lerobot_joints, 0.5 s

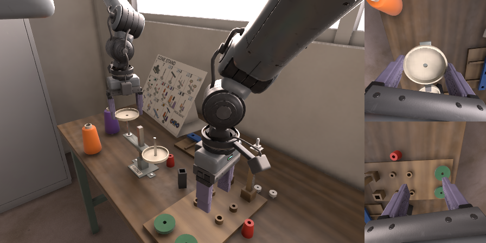R joints 77 70 -122 123 -53 -26 32, 274 -338 162, 0 0 -100, -98 -21 0, 66. L joints 79 22 -117 120 -67 -24 84, 281 92 188, 0 0 -100, 98 -22 0, 80. Torso joints 553. Base. Camera -9 -593 528, 54 70 -46, 80 -61 1
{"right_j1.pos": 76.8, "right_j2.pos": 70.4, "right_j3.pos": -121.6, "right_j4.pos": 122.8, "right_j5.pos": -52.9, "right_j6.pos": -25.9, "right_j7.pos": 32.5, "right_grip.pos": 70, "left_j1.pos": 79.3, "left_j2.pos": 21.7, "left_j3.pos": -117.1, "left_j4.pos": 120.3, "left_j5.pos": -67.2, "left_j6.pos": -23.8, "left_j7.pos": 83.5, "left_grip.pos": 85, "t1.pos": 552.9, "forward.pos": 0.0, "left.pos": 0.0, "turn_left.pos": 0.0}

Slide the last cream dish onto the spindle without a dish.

{"right_j1.pos": 76.8, "right_j2.pos": 70.3, "right_j3.pos": -121.6, "right_j4.pos": 122.8, "right_j5.pos": -53.0, "right_j6.pos": -26.0, "right_j7.pos": 32.5, "right_grip.pos": 70, "left_j1.pos": 77.9, "left_j2.pos": 22.8, "left_j3.pos": -118.2, "left_j4.pos": 118.9, "left_j5.pos": -65.7, "left_j6.pos": -25.1, "left_j7.pos": 80.8, "left_grip.pos": 74, "t1.pos": 552.9, "forward.pos": 0.0, "left.pos": -0.1, "turn_left.pos": 0.0}
